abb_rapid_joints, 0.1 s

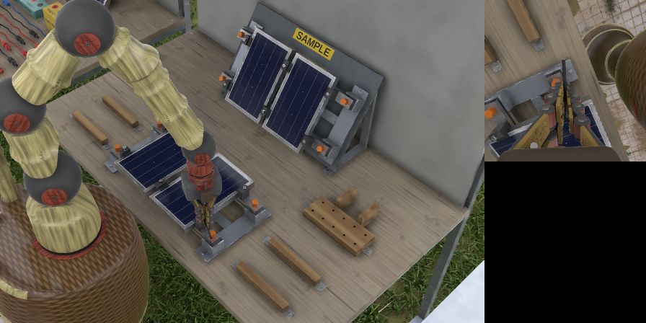R joints 27 -6 42 122 1 23 83, 335 -151 131, 0 1 -100, -94 35 0, 3. Torso joints 312. Base. Camera -280 -1014 1475, 45 52 -73, 75 -66 0
MoveAbsJ [27.0,-6.5,41.8,121.9,1.3,22.6,82.5], vmax, fine, tool0;
g_MoveTo 3.3;
Set_torso [312.1];
Set_base [0.0,0.0,0.0];

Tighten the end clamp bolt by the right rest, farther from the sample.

MoveAbsJ [26.2,-7.9,42.0,124.0,0.5,22.2,112.9], vmax, fine, tool0;
g_MoveTo 0.0;
